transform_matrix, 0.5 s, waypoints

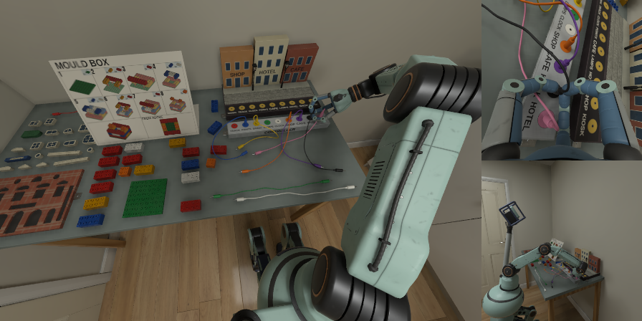R 531 -160 50, 14 73 -66, 99 -10 10, 6, tips 0 -14 133, 8 5 130, -5 8 131. Base. Camera 51 202 552, 49 -6 -87, -12 -99 0
matrix: -0.006 0.990 0.140 0.531 0.672 -0.099 0.734 -0.160 0.741 0.099 -0.664 0.050; gripper: 0.006; thumb: 0.000 -0.014 0.133; index: 0.008 0.005 0.130; middle: -0.005 0.008 0.131
base: 0.000 0.000 0.000

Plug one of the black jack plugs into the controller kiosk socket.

matrix: 0.006 0.993 0.120 0.532 0.770 -0.081 0.633 -0.162 0.638 0.089 -0.765 0.045; gripper: 0.000; thumb: 0.000 -0.003 0.126; index: -0.001 -0.001 0.124; middle: 0.001 -0.001 0.125
